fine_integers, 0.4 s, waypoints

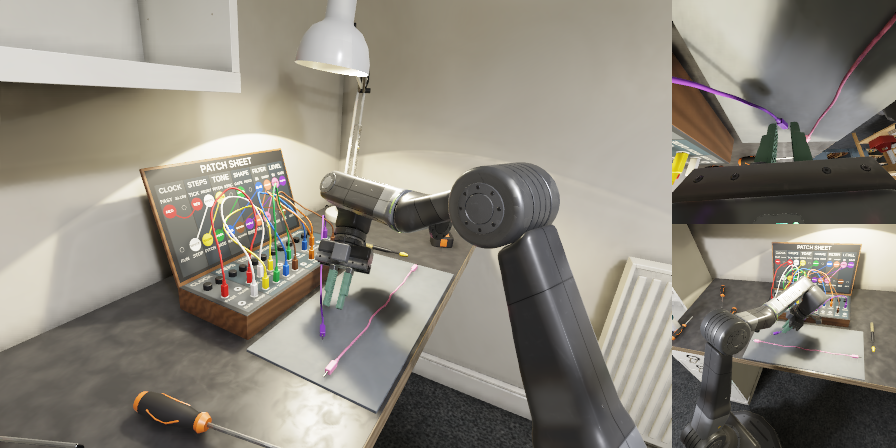R 590 72 790, -37 48 -79, -79 -61 0, 17. Camera 66 427 1183, 78 -52 -33, -54 -84 5
59011,7166,78988,-24530,12063,8319,1687

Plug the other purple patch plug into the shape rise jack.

58357,9417,78743,-26147,9770,8752,2386
